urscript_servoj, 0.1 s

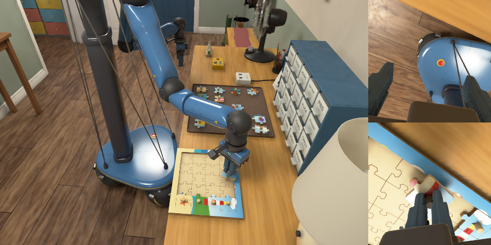R joints 56 26 78 0 -104 -90, 367 -635 55, 0 1 -100, 56 -83 -1, 11. L joints 10 -21 132 0 -111 -10, 290 250 53, 0 0 -100, 0 -100 0, 94. Torso joints 625. Base. Camera 131 -1174 750, 10 76 -64, 99 -13 0
servoj([0.9738, 0.4554, 1.3547, 0.0079, -1.8195, -1.5692]) # right
rq_move(226) # right
servoj([0.1678, -0.3734, 2.3076, 0.0038, -1.9324, -0.1668]) # left
rq_move(0) # left
set_torso([0.625])
set_base([0.000, 0.000, 0.0000])

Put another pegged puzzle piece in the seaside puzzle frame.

servoj([1.0382, 0.5420, 1.2146, -0.0001, -1.7601, -1.7622]) # right
rq_move(255) # right
servoj([0.1685, -0.3730, 2.3070, 0.0034, -1.9324, -0.1677]) # left
set_base([0.000, 0.000, 0.0001])
